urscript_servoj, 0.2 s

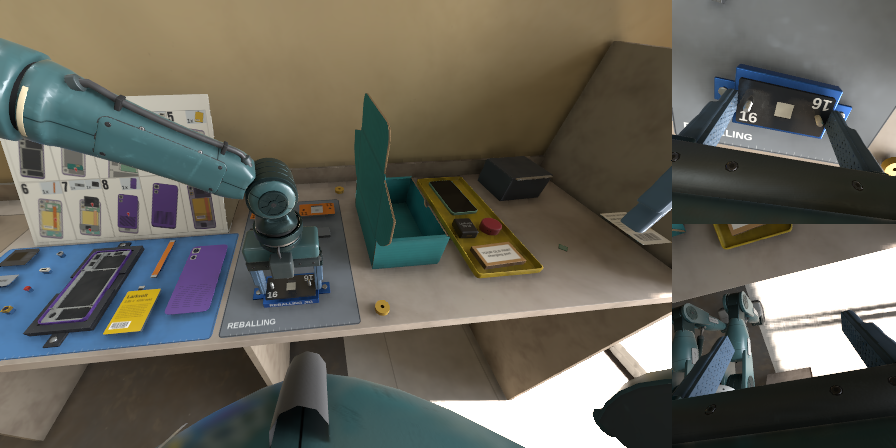R joints 29 121 -8 117 125 -97 19, 277 -414 1037, 0 0 -100, 0 -100 0, 110. L joints 122 14 -128 112 113 -55 79, 379 49 826, 0 0 -100, 0 -100 0, 89. Torso joints 277. Base. Head -6 42. Camera 112 -8 1211, 74 -7 -67, -10 -99 0
servoj([0.5005, 2.1103, -0.1483, 2.0479, 2.1783, -1.6869, 0.3342]) # right
rq_move(0) # right
servoj([2.1251, 0.2458, -2.2340, 1.9461, 1.9787, -0.9562, 1.3859]) # left
rq_move(48) # left
set_torso([0.277])
set_base([0.000, 0.000, 0.0000])
set_head([-0.1002, 0.7396])

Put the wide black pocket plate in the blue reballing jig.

servoj([0.4991, 2.1100, -0.1472, 2.0464, 2.1785, -1.6875, 0.3335]) # right
servoj([2.1248, 0.2368, -2.2370, 1.9465, 1.9757, -0.9572, 1.3940]) # left
rq_move(12) # left
set_head([-0.1018, 0.7390])
